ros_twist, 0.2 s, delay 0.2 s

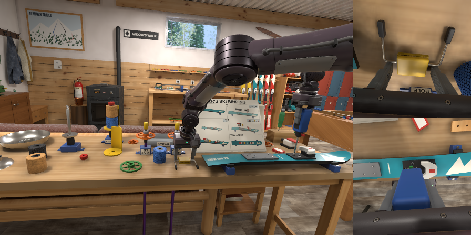R 401 -138 216, -1 0 -100, -30 -95 0, 42. L 616 338 17, 23 -8 -97, 32 95 0, 68. Base. Camera -4 725 385, 85 -46 -24, -46 -88 6

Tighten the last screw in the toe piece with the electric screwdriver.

right_twist: {linear: {x: -0.003, y: -0.003, z: 0.017}, angular: {x: 0.01, y: 0.01, z: 0.02}}
right_gripper: {position: 0.032}
left_twist: {linear: {x: 0.001, y: -0.002, z: 0.001}, angular: {x: 0.00, y: 0.00, z: 0.00}}
left_gripper: {position: 0.031}
cmd_vel: {linear: {x: 0.000, y: 0.000}, angular: {z: 0.00}}
